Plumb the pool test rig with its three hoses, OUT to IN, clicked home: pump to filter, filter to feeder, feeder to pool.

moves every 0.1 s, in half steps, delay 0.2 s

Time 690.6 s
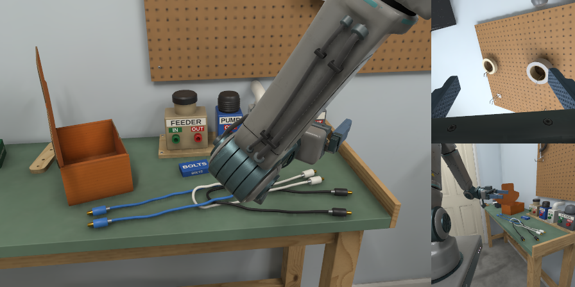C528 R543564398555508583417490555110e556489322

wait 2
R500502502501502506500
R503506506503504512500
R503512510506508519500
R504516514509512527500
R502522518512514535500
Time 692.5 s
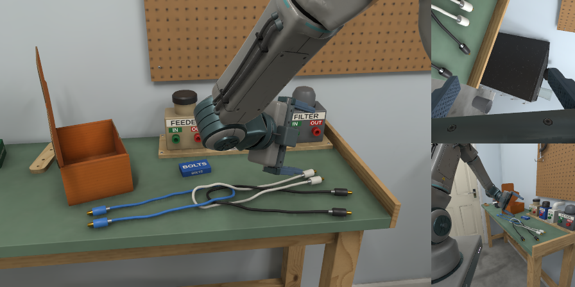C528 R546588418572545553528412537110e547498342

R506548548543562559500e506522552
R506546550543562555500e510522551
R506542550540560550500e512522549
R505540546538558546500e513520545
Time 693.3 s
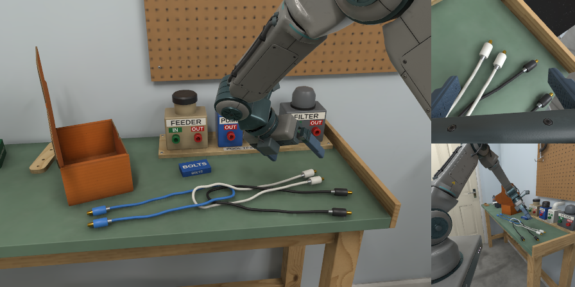C528 R548607437561574530571466438110e550507364

R505518528519534522500e513510523
R505514522514528518500e510508519
R504510516512520513500e507506511
R503504510507510507500
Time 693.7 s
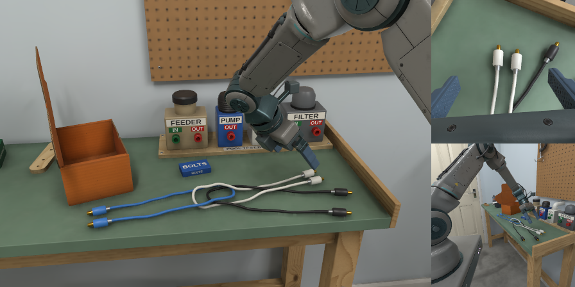C528 R550612445554580525551492414110e553510370

hold
hold
R500498500500500500500
hold
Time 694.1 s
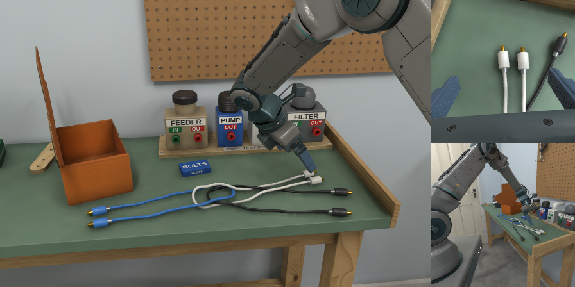C528 R550613447551583524542500409110e554511372

R500500500500500500460
R504506500500500500460
R508514503500500500460
R517524506500500500460
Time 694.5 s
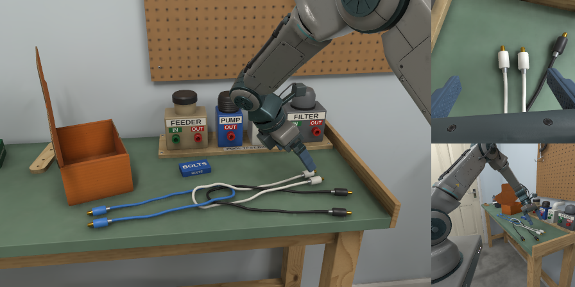C528 R550613447551583524542500409092e554511372

R521530510500500500460
R521532510500498500488
R519528510
R517526508
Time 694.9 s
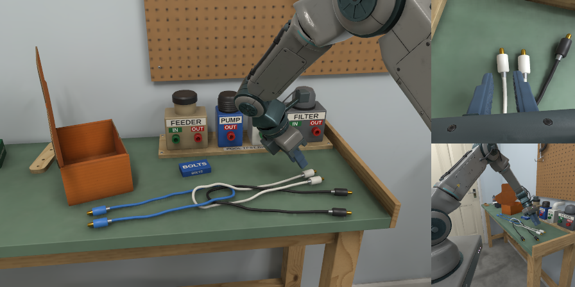C528 R553618448551583524542500409024e554513374

R517526506
R517526506
R517526508
R511518505
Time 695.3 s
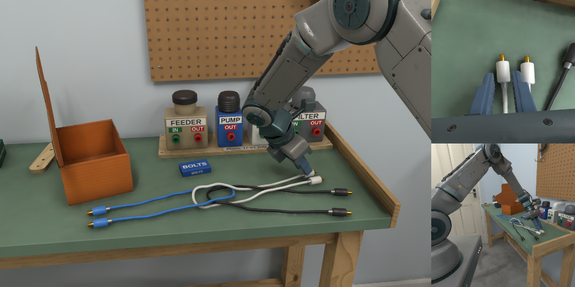C528 R557624450551583524543500410022e554516376

hold
R500498500
R500498500500500500478
hold
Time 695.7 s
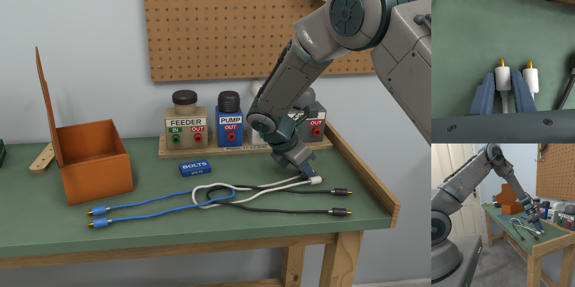C528 R559628451551583524543500410022e554518378

hold
hold
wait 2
R500474500500496500500
R498448500500492500500
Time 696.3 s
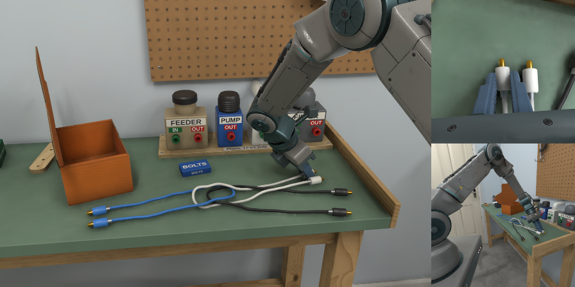C528 R559628451551583524543500410016e554518378

R492436503500480500500
R485438506500468498500
R469444510500462498500
R457450511500460500500
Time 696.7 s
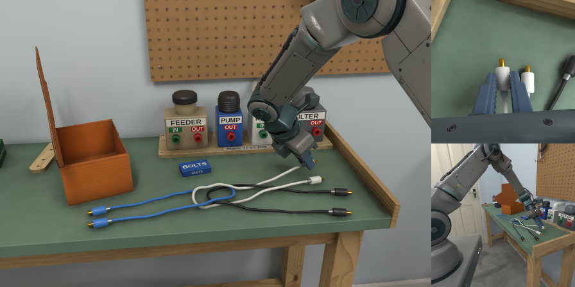C528 R559621451550583527547500412016e556512374

R445462514500460500500
R437472513500462500500
R431484514500462500500
R429490514500460500500
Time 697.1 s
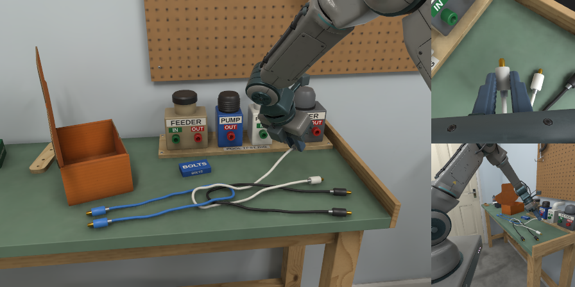C528 R550608454539582541572500431016e559506368

R429496516500460502500
R429502516500460502500
R432508518500460500500e502512516
R432512522500462500500
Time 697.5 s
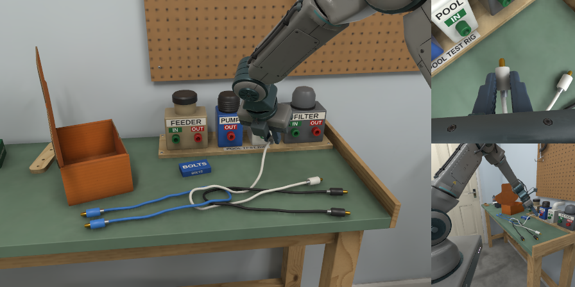C528 R535606457526582551589500455016e558505368

R439518527500462500500
R445524531500460500500
R456530533500462500500
R470534536500468502500
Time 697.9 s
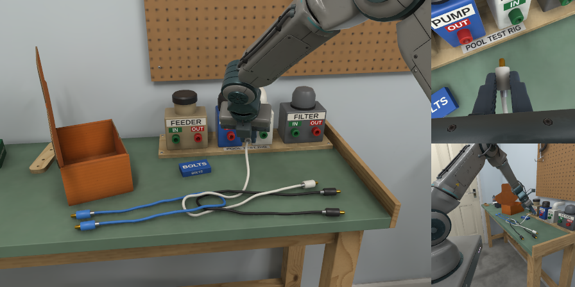C528 R521608462511582556598500482016e558509372

R483532530500476502500
R495524523500486500500
R497514512
hold
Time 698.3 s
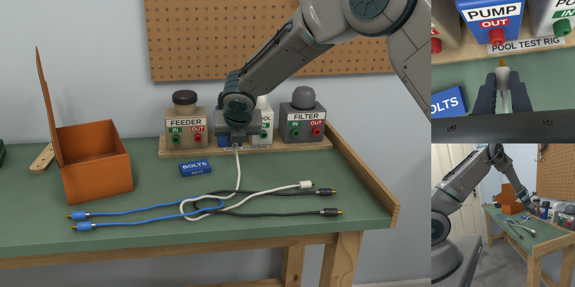C528 R514615469497582557600500506016e559515379

hold
hold
hold
R501498506500498500500
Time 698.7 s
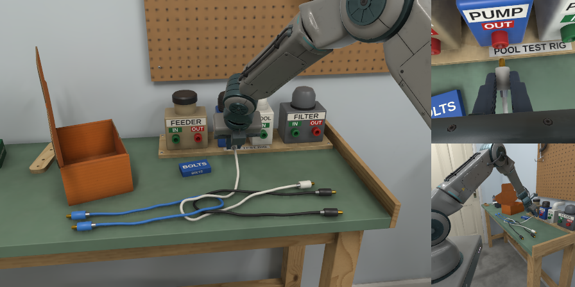C528 R514617471495582557600500508016e559517381

R500496514500496500500
R500498520
R498498520
R498498520
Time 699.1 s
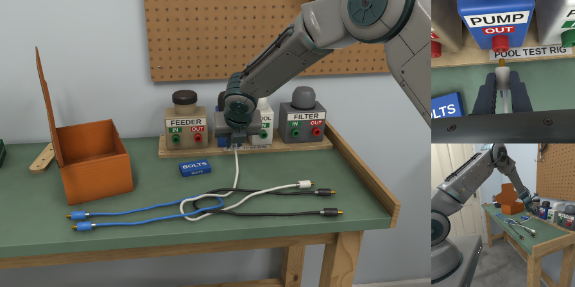C528 R513617473495582557600500510016e560518381

R498498520
R499500526
R498500532
R498500534
